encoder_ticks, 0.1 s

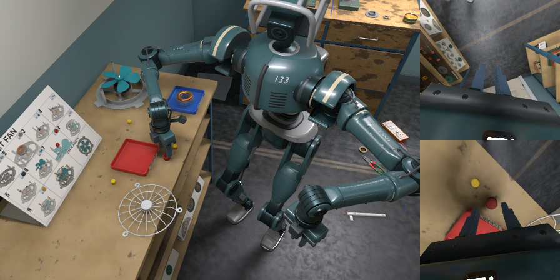R joints 67 57 -77 115 -104 90 -112, 405 -236 50, 1 0 -100, 19 98 0, 47. L joints 85 71 -79 105 -90 96 -158, 429 366 149, 0 0 -100, 20 98 0, 20. Torso joints 416. Base. Camera 903 475 1065, -48 -45 -75, -67 74 -2
2814,2693,1174,3357,866,3066,770,47,3012,2853,1150,3239,1024,3144,253,20,416,0,0,2048

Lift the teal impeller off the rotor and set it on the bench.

2838,2750,1207,3386,913,3097,798,51,3012,2853,1150,3240,1024,3145,254,20,416,0,0,2048
